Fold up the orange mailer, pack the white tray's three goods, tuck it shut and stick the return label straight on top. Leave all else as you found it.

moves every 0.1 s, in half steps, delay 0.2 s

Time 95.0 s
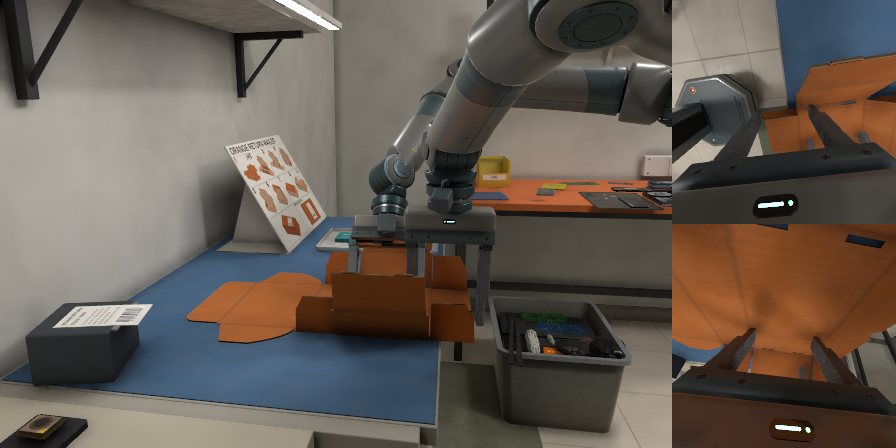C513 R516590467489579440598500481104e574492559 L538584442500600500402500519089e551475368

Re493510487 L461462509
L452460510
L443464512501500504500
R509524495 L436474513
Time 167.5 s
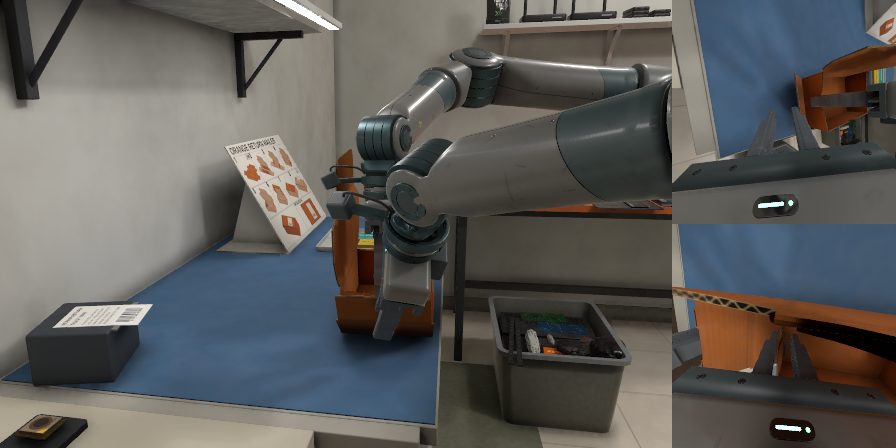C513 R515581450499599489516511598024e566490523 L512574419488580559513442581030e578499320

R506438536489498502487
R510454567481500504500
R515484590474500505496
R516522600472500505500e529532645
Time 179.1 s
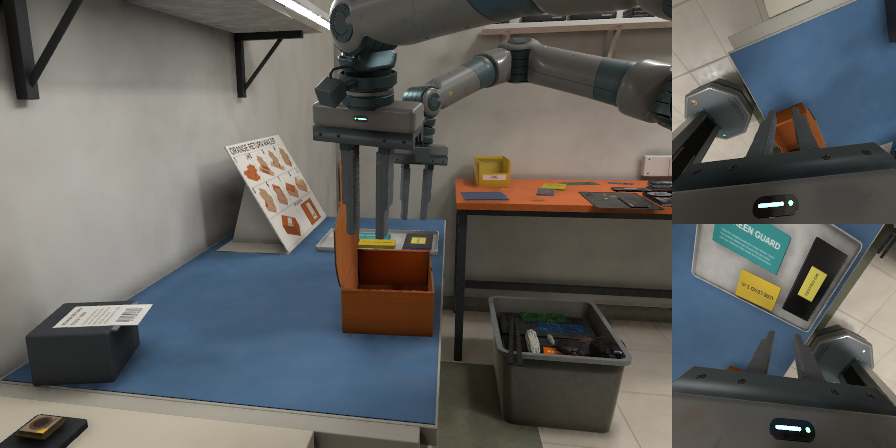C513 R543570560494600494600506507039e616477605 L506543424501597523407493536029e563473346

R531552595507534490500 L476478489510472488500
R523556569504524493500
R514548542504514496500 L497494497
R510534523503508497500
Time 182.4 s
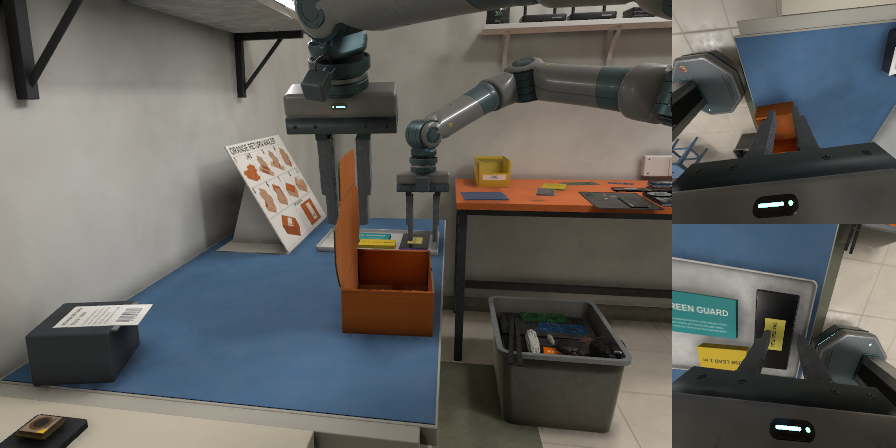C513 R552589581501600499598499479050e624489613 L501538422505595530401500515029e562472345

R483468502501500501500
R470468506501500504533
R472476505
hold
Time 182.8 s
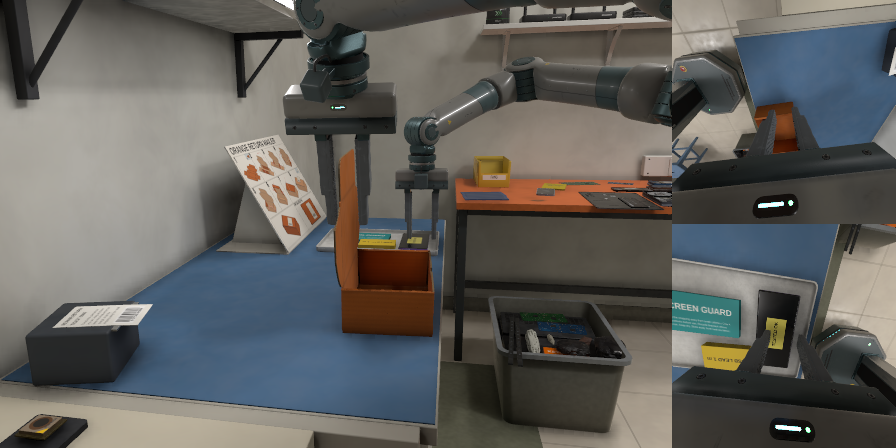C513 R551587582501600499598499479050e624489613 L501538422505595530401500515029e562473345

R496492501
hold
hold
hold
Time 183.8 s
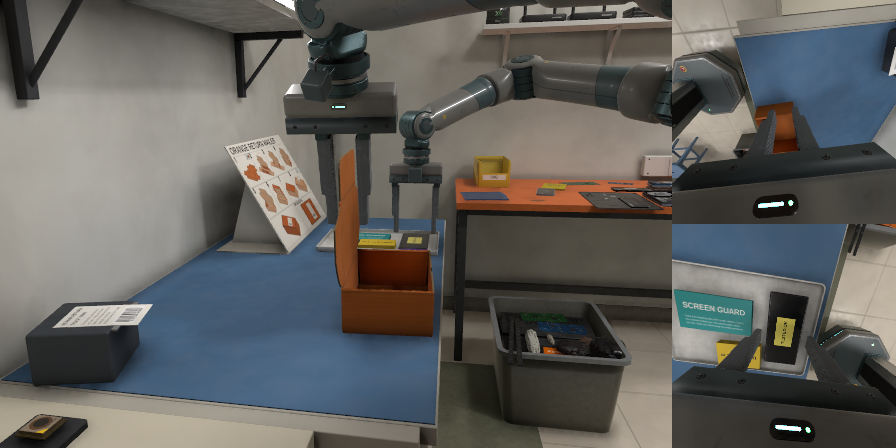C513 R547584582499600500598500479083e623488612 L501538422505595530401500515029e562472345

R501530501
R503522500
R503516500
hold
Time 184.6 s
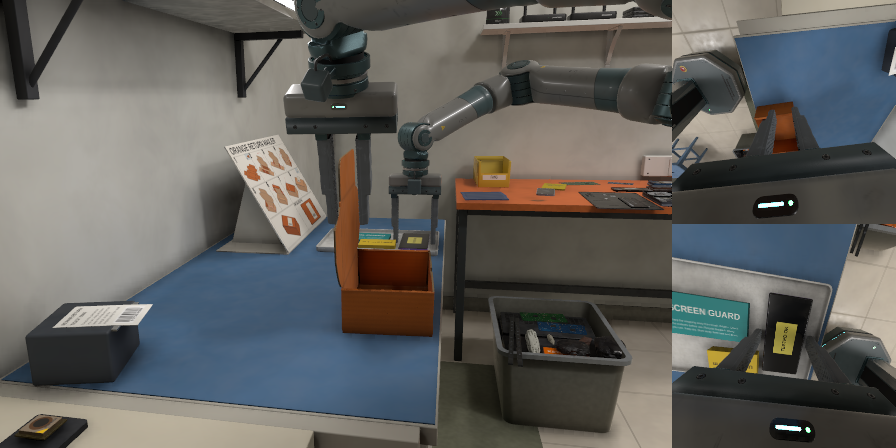C513 R547591583500600500598500479083e621491611 L501538422505595530401500515029e562472345

R501498499500500500494
R501498499500500500494
R501498499500500500494
hold
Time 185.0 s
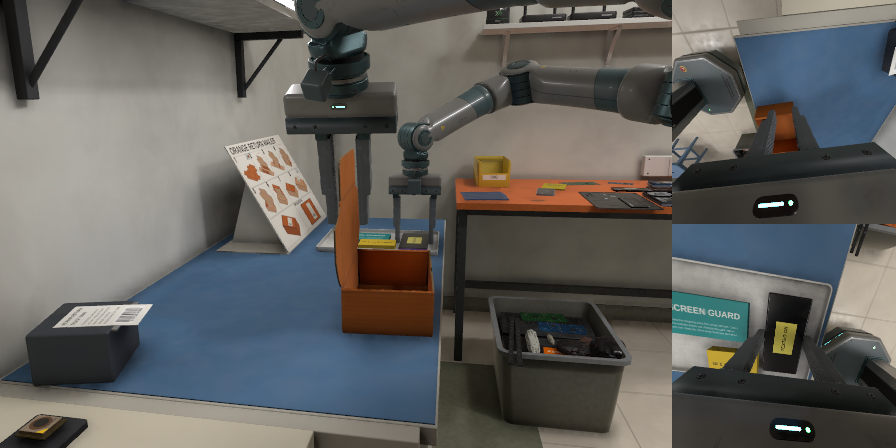C513 R547591583500600500598500479072e621491611 L501538422505595530401500515029e562472345

hold
R501498499500500500494
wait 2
R501464499e500480497
R502432496e507466499
R495408477e499458493
R490408452e485456484
R482426419500498500500e461460470
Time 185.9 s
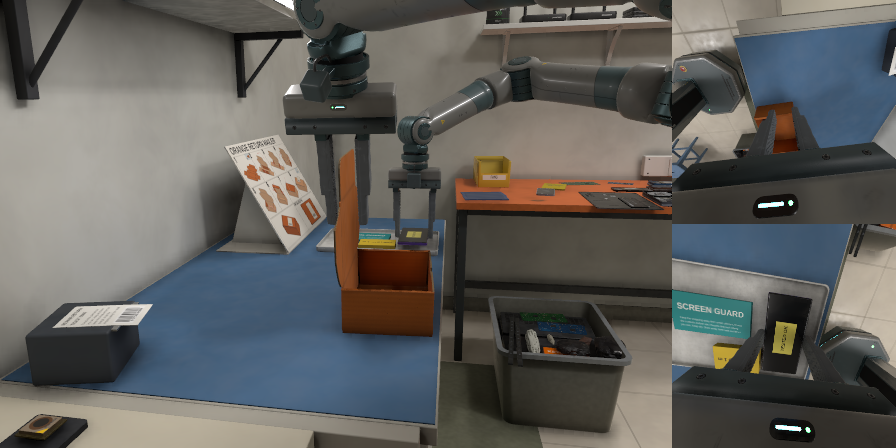C513 R547585583500600500598500479072e622489611 L501538422505595530401500515029e562472345

R473444391e442466458
R469460376500496500500e427474448
R467466370e423472441
R468468369500496500500
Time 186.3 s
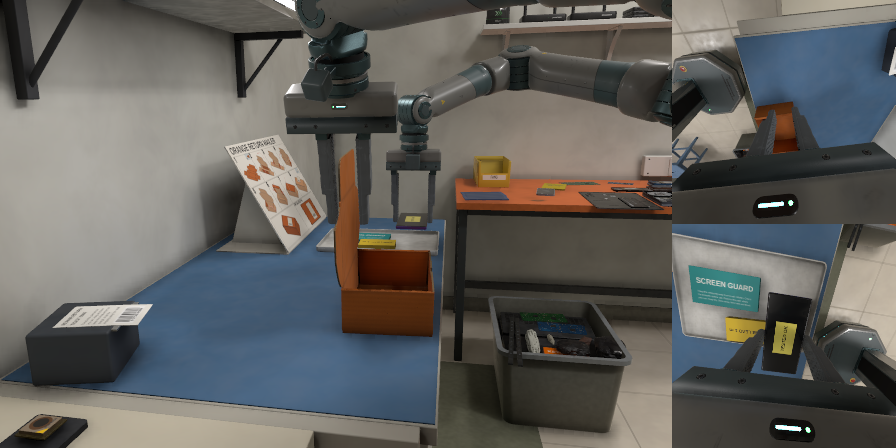C513 R543573569500600500598500480072e618482608 L501538422505595530401500515029e562472345

R469470367
R469474367
R469478367499498501500
R469484367e422486414
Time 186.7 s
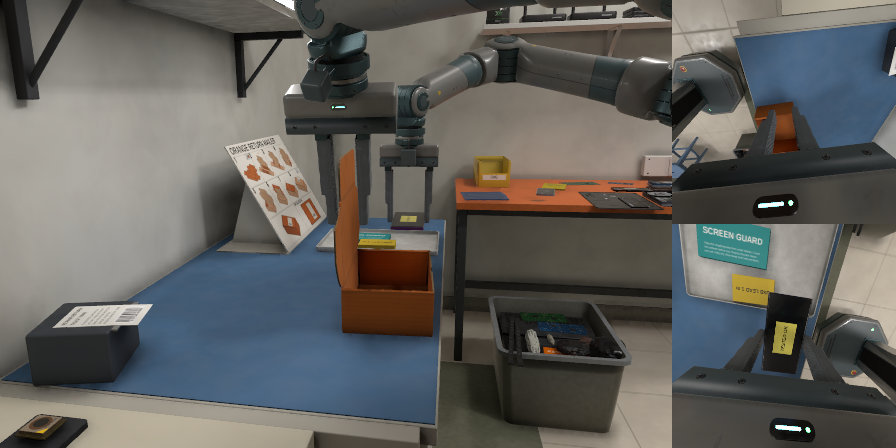C513 R538569548500600501598500482072e605477597 L501538422505595530401500515029e562472345

R468488366499498501500e423490408
R468494366500498500500e423496402
R470498364500498500500e426502400
R471500366e430504396
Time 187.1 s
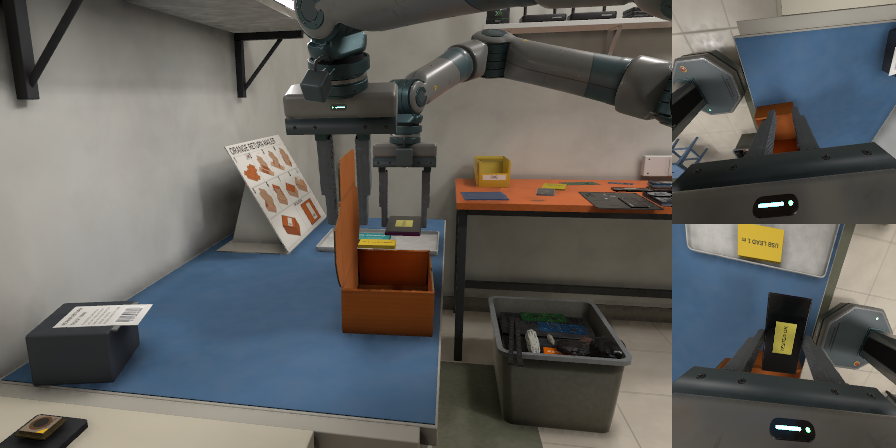C513 R532566526500600501599500483072e593474584 L501538422505595530401500515029e562472345

R469500367499498501500e436506393
R469500367
R471500366499498501500
R471500366
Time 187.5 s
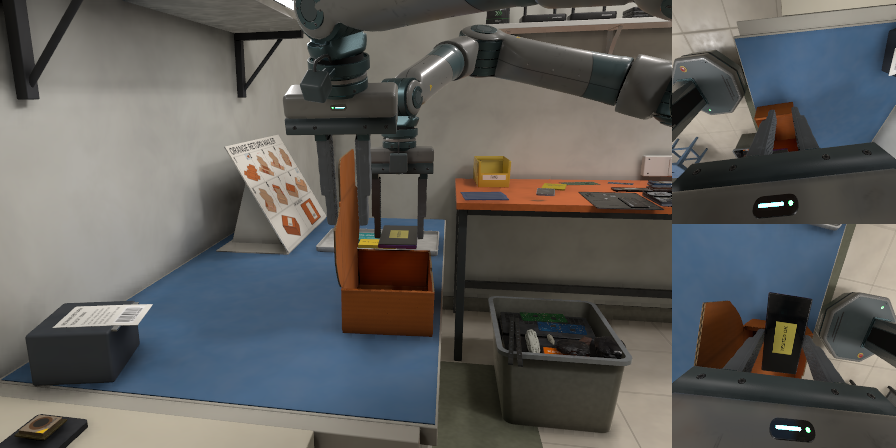C513 R527567503501600501599499484072e581474567 L501538422505595530401500515029e562472345

R472500373
R481500409
hold
hold
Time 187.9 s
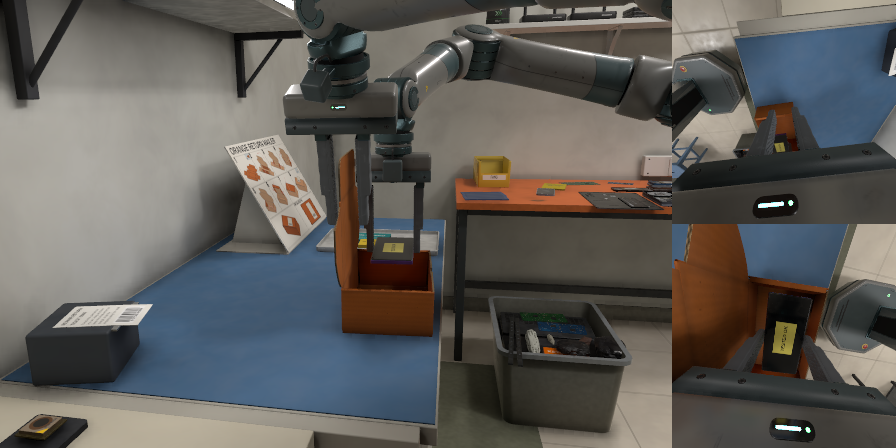C513 R522567482501600501599499485072e573476548 L501538422505595531401500515029e562472345

R503496500
hold
hold
hold
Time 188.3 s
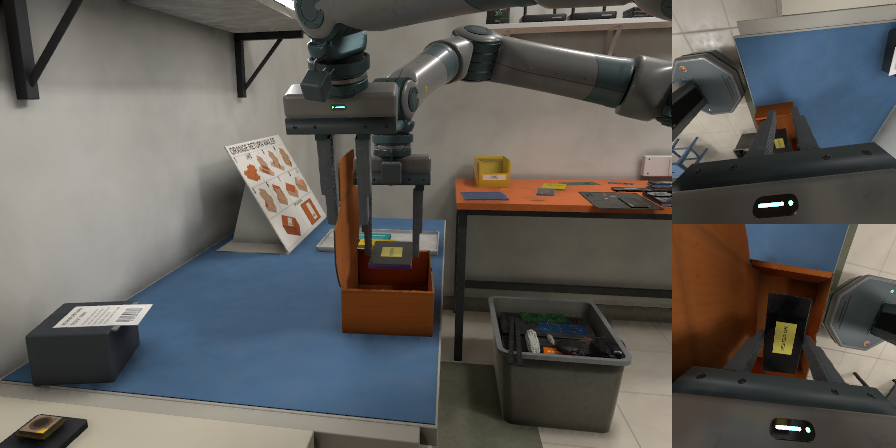C513 R521567478500600500599500485072e571477543 L501538422505595530401500515029e562472345

hold
hold
hold
R501534504
R501574504e489544494
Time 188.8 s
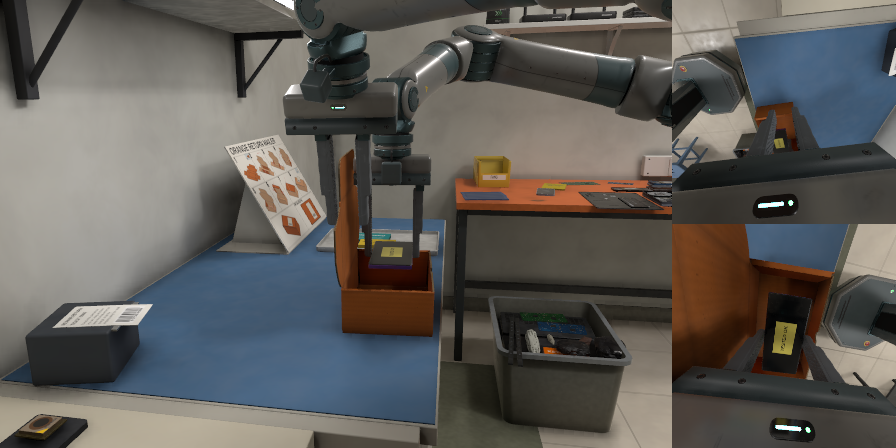C513 R521567478500600500599500485072e571477543 L501538422505595531401500515029e562472345

R503606506e485564492
R501610504e485568490
R503586503e488558490
R503558503499500501500e492538491
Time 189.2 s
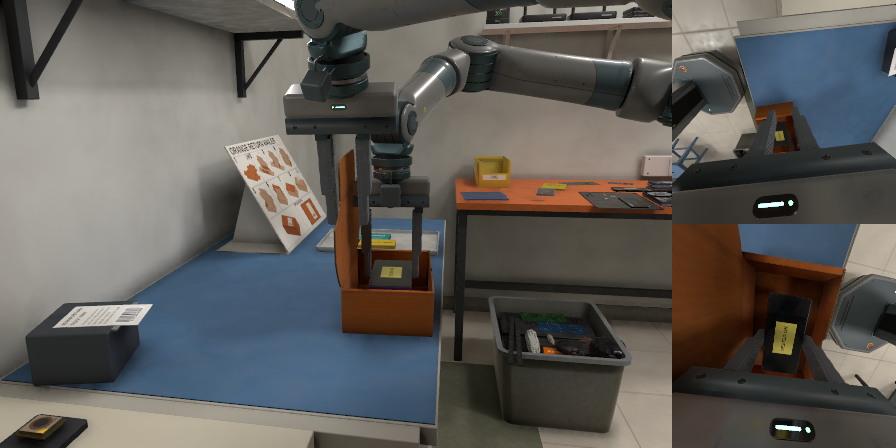C513 R521579478500600500599500485072e570482542 L501538422505595531401500515029e562472345

R503532503e496524496
R503516503e496518496
hold
R501502501500500500510
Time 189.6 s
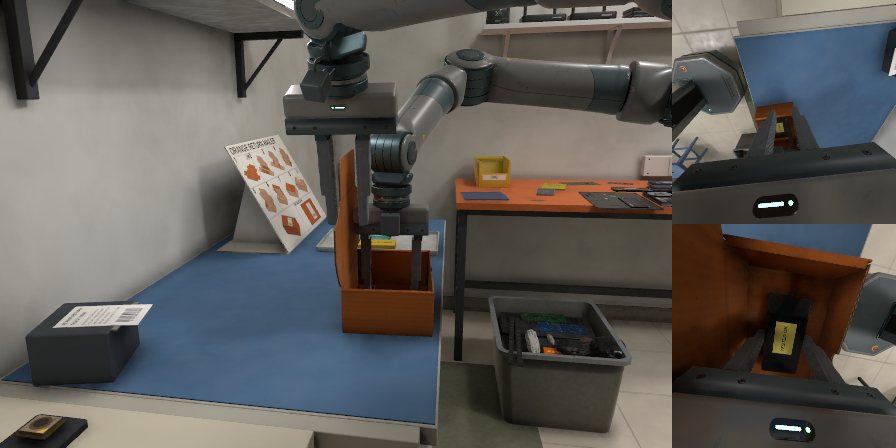C513 R521590478500600500599500484072e568489542 L501538422505595531401500515029e562472345

hold
R503498500
hold
R504490502
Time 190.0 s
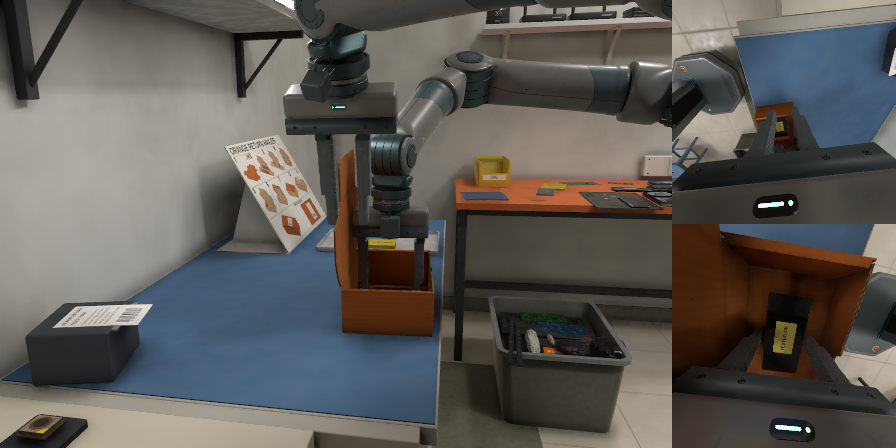C513 R521591478500600500599500484082e568490542 L501538422505595531401500515029e562472345

R504452502
R503408503
R504374507500498500500
R506368519500494500500
R516394553500480500500
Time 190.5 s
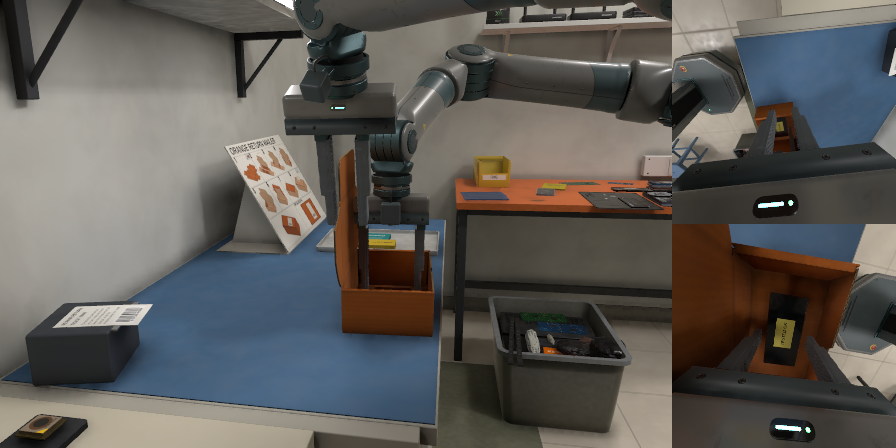C513 R521582479500600500599500485082e569486542 L500538422505595531401500515029e562472345

R528428592500466500500
R535458620500456500500e546478605
R538474634500452500500e553486612
R539480636500450500500
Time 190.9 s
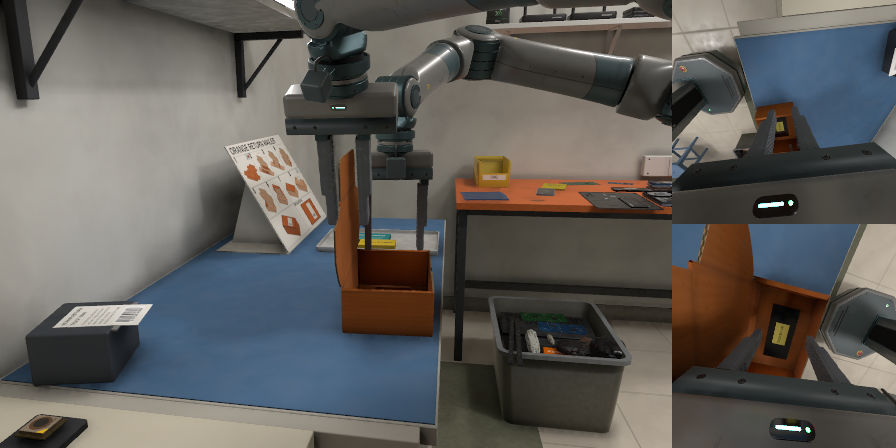C513 R523566488500600500600500497082e574476551 L501538421505595531401500515029e562472345

R539482636501450499500
R533486636501450499500
R525494635501450499500
R512502636501450499500e556518581
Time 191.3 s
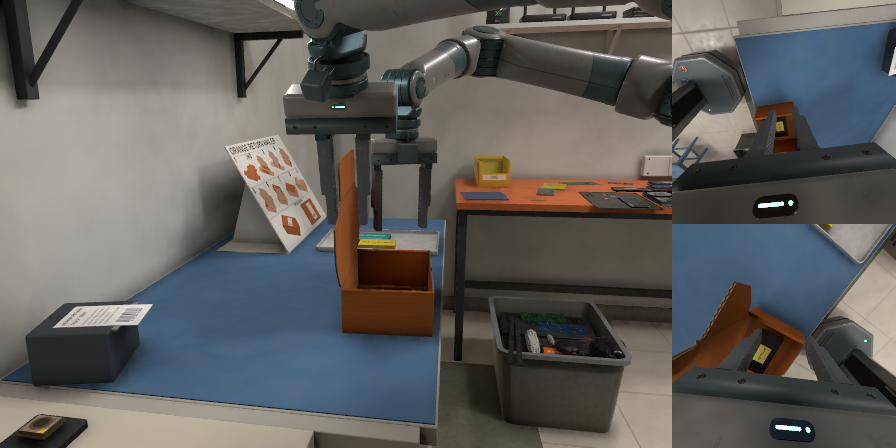C513 R529562510499600500597501525082e583474570 L501538422505595531401500515029e562472345

R501510636501450499500
R487516635500450500500
R478522635500450500500
R471526636500448500500
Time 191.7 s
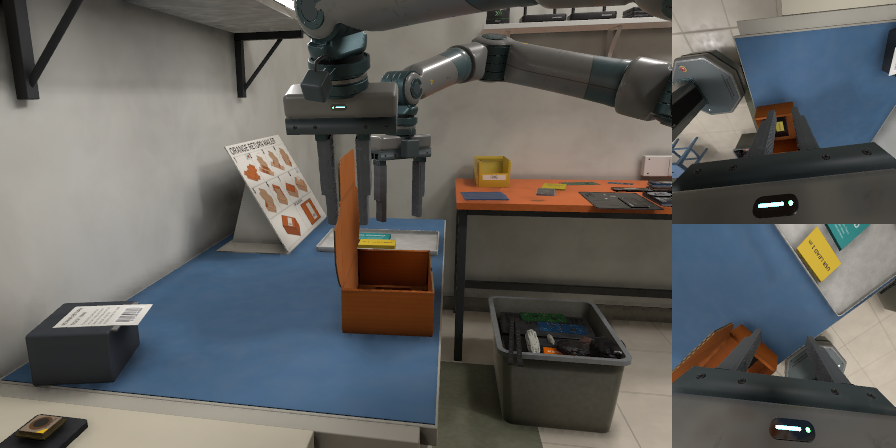C513 R530563533500600500586500552082e593477585 L501538422505595531401500515029e562473345

R470528635501448499500
R470528635503448500500e516534523
R468528633501450501500e511532517
R467526635501450501500
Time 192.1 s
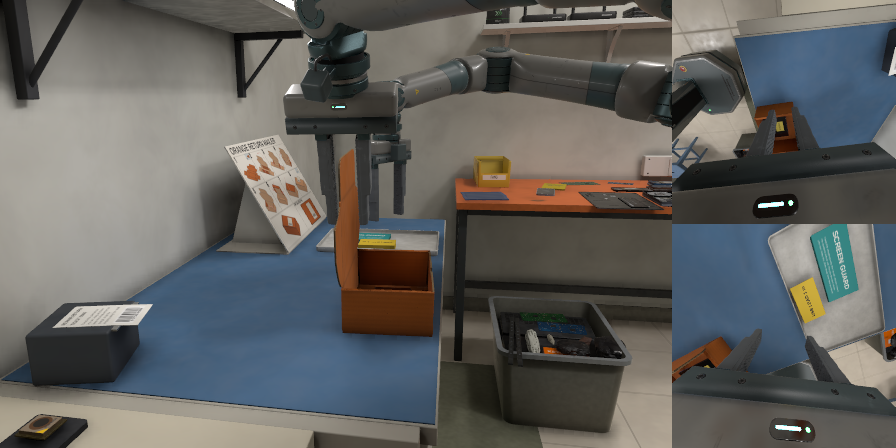C513 R525567555501600499567500574082e599483594 L501538422505595531401500515029e562473345

R467528635501450501500
R470532632501450501500
R472538622501452501500
R478548600501462501500
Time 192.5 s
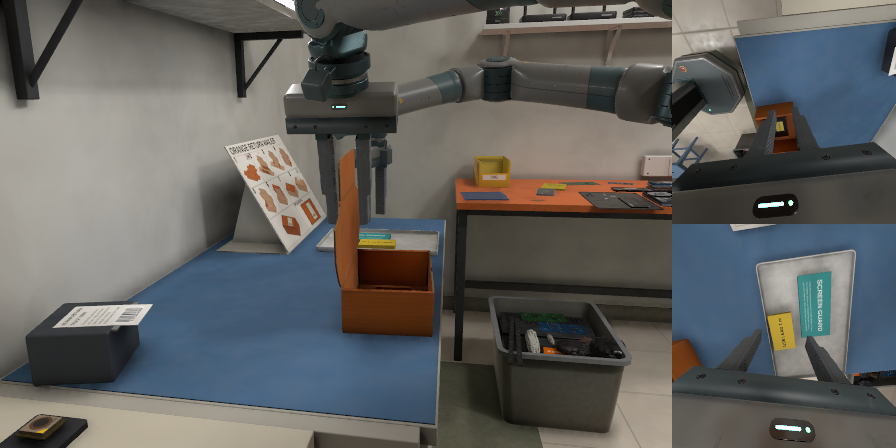C513 R519572577501600499543500590082e601489597 L501538422505595530401500515029e562472345

R485556572501472501500
R490548545503482503500
R495532524
R497516511
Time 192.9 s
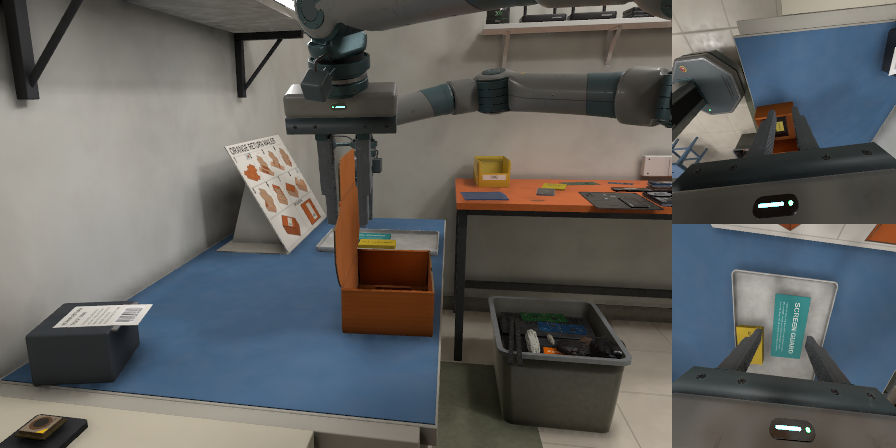C513 R515581593501600499523501597082e600496596 L501538422505595530401500515029e562472345

R500504503501498501500
hold
hold
hold
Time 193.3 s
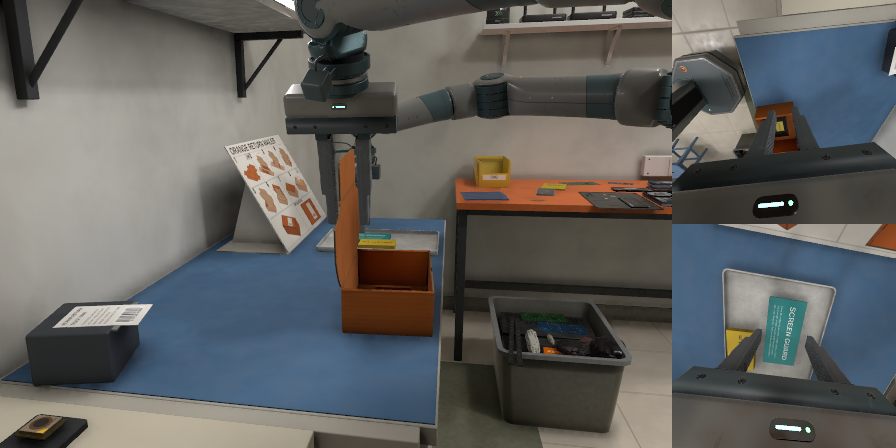C513 R515584595500600500520500598082e599499596 L501538422505595530401500515029e562472345

hold
R504512499
R504526499
R506534497501502499500
R503530497
R501522499
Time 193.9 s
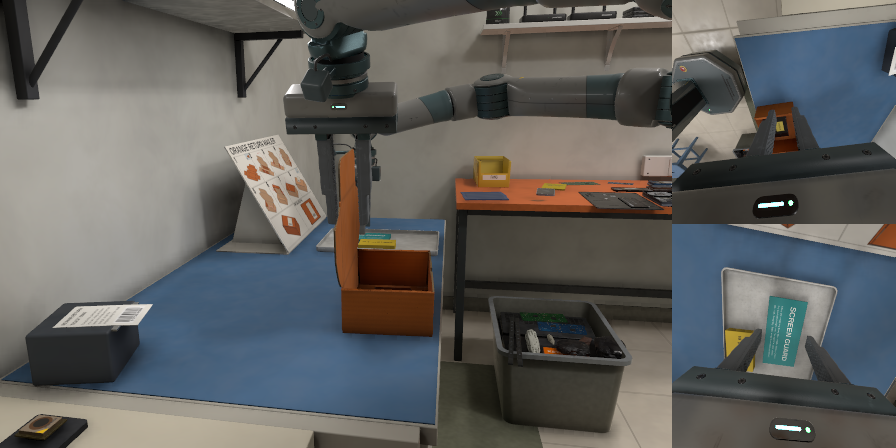C513 R515586595500600500520500598082e599500596 L501538422505595530401500515029e562472345

R501514499500500500500
hold
hold
hold
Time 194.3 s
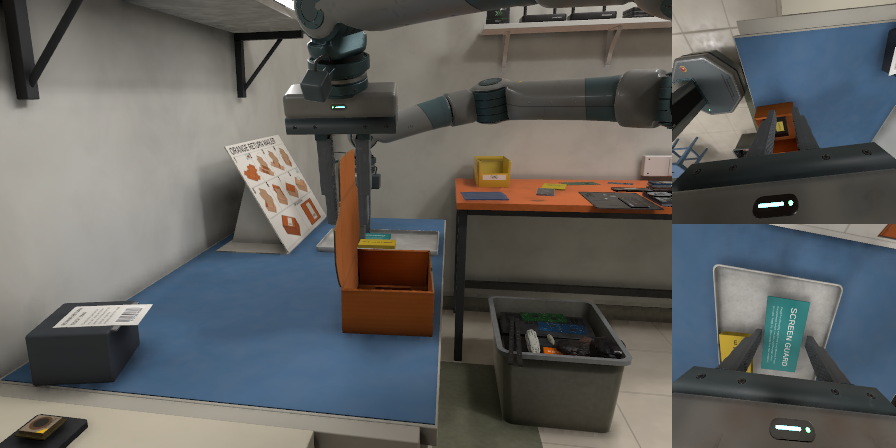C513 R515590595500600501521499598082e598502595 L501538422505595530401500515029e562472345

R501498499500500500497
R501498499500500500497
R503498500500500500497
R504498499
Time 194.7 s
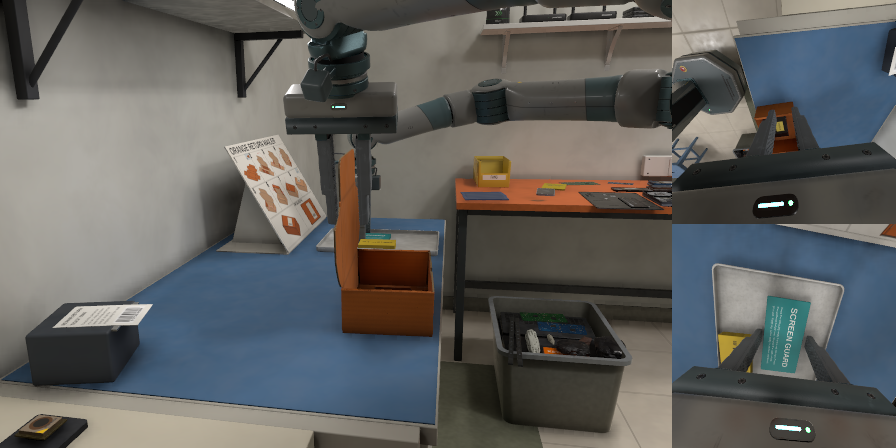C513 R515591595500600500521500598079e598502595 L501538422505595530401500515029e562472345

R504498499500500500497
hold
R501498499500500500497
hold
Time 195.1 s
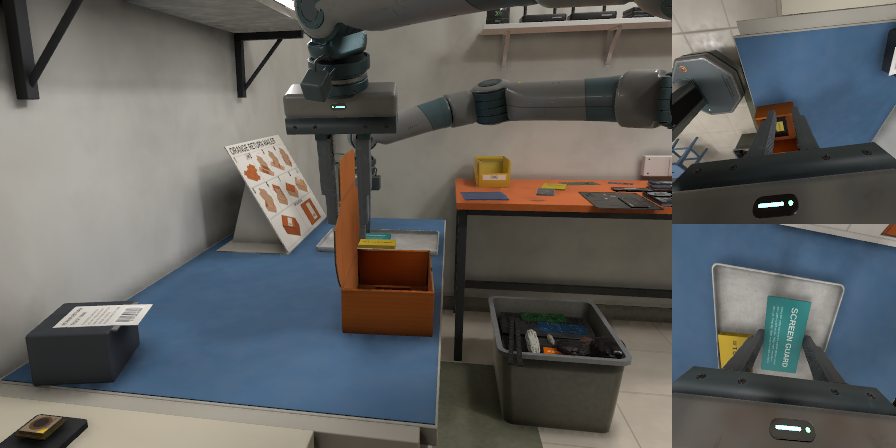C513 R515591595501600500521500598073e598503595 L501538422505595530401500515029e562472345

R501498499500500500497
hold
R503498500500500500497
R503498500500500500497
R503498500500500500497
R503498500500500500497
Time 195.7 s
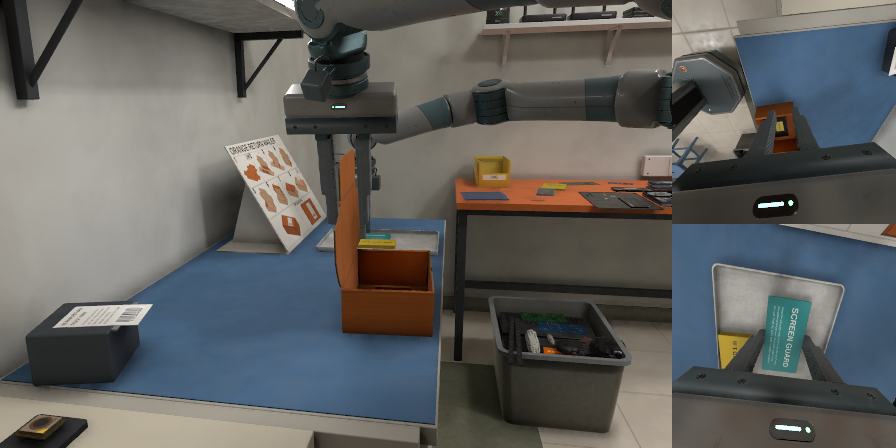C513 R515591595501600500521500598069e598503595 L501538422505595530401500515029e562472345

R503498500500500500497
R501498499500500500497
R501498499500500500497
R503480497500500500497
R503446497499500501497e500474500
R506420489499506501497e506454503
R512410472500516500497
R522424450500528500497
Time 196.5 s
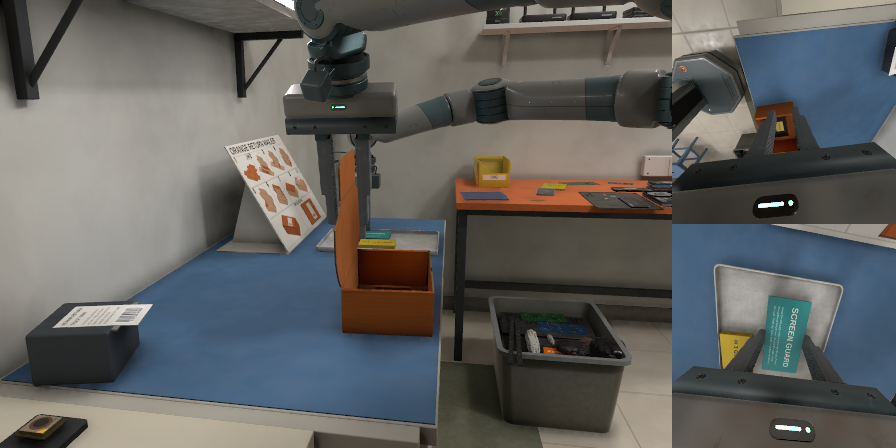C513 R515588595501600500521500598069e598501595 L501538422505595530401500515029e562472345

R527446429500538500497
R531466416500544500497
R532476411500548500497
R533480409500548500497
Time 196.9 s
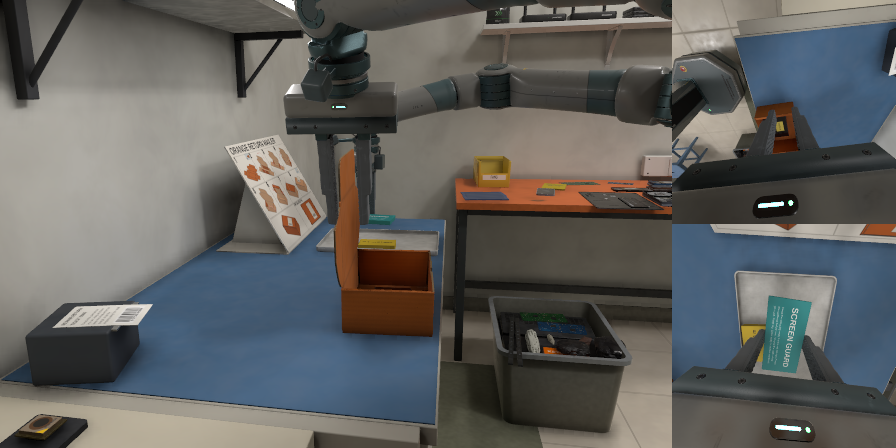C513 R517576588500600500533500594069e601492597 L501538422505595530401500515029e562472345

R533480409499550499497
R534482408499550499497
R534482408499550499497
R533482406499550499497e486474483
